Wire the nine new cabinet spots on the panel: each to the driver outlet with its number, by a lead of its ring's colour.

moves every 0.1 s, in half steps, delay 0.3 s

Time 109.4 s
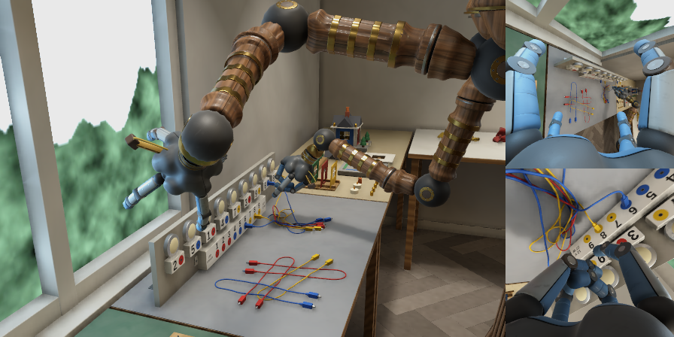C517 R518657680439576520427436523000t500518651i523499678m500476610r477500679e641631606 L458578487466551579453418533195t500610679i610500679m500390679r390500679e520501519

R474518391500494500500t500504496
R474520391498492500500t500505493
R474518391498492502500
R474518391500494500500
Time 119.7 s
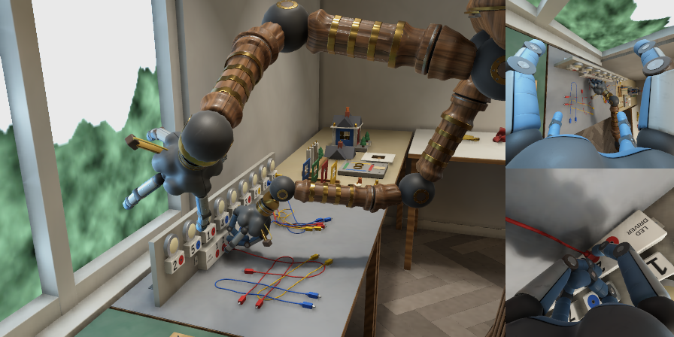C517 R476678613438576518427435521000t500517653i523498679m500476610r484497675e625626595 L458579487466551579453418533195t500610679i610500679m500390679r390500679e520501519

Ri498501500
Rr501501501
Rt500504496
Rt500504497
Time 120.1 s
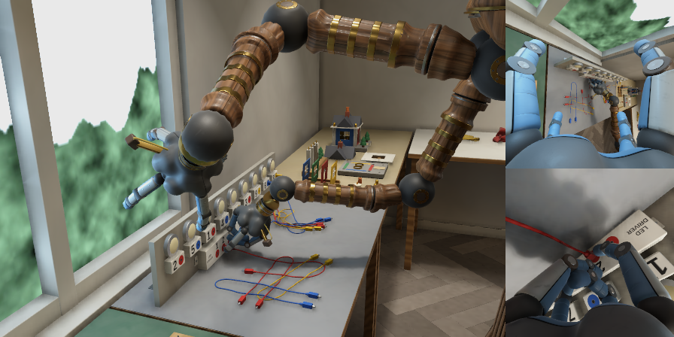C517 R476678612437576518427435521000t500519650i523499679m500476610r477499678e625627595 L458578487466551579453418533195t500610679i610500679m500390679r390500679e520501519

Rt500504497
R504498500500502500500t500504498
R510502496500506500500
R514506490500510500500
R516508489500512500500t500505493
R516506489500512500500
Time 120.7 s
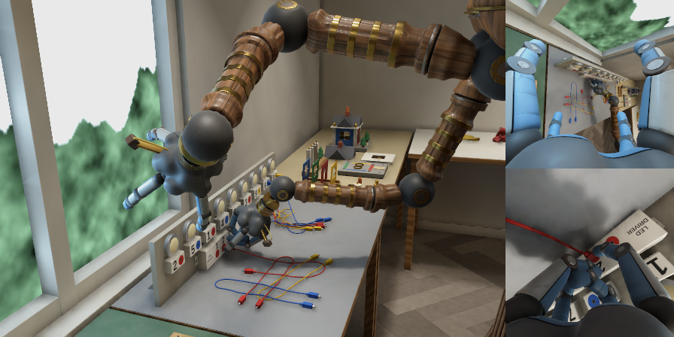C517 R476678612438576519427435522000t500518653i522499679m500476610r478500679e625627595 L458578487466551579453418533195t500610679i610500679m500390679r390500679e520501519

R512504494
hold
hold
hold
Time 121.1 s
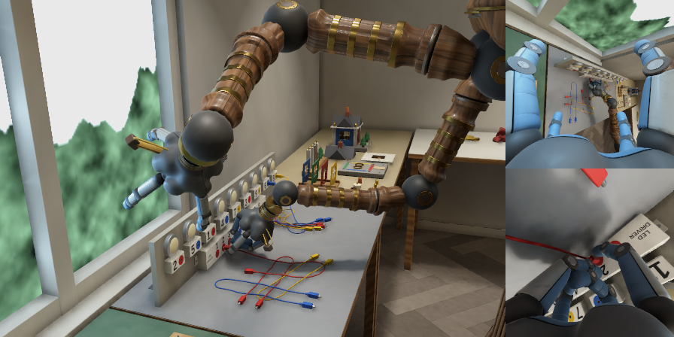C517 R479680610440576524429435528000t500518651i522499679m500476610r478500679e627627593 L458578487466551579453418533195t500610679i610500679m500390679r390500679e520501519

Rt500504496i485501494r513500495
Rt500504497i482501490r519500490
Rt500504497i482500489r518500489
Rt500504498i482500488r518500488
Ri483500488r517501488
